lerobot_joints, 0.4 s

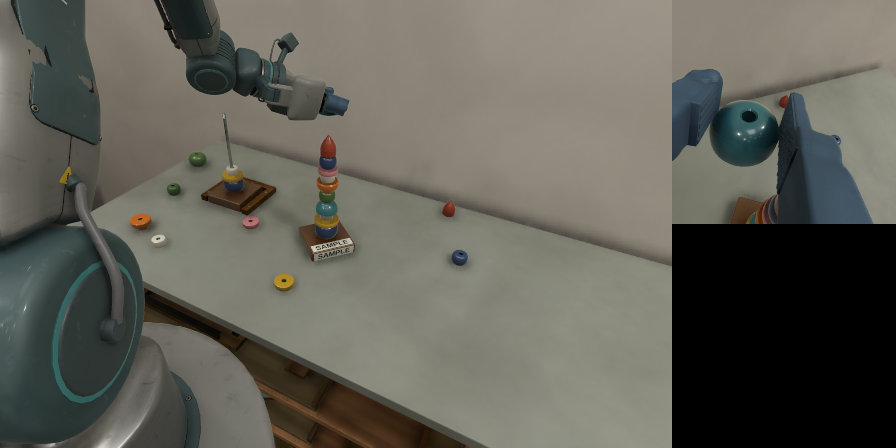R joints -24 32 115 -98 57 -36, 651 56 1091, 71 -59 -39, -64 -77 0, 46. Torso joints 232. Base. Camera -17 -240 1352, 73 32 -60, 42 -90 4
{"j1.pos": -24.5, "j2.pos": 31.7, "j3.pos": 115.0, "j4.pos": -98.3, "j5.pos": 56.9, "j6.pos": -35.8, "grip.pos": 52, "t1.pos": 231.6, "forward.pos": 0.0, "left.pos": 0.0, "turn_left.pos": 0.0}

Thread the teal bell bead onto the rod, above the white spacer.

{"j1.pos": -34.3, "j2.pos": 36.6, "j3.pos": 106.8, "j4.pos": -89.8, "j5.pos": 61.0, "j6.pos": -39.9, "grip.pos": 41, "t1.pos": 231.7, "forward.pos": 0.0, "left.pos": 0.0, "turn_left.pos": 0.0}
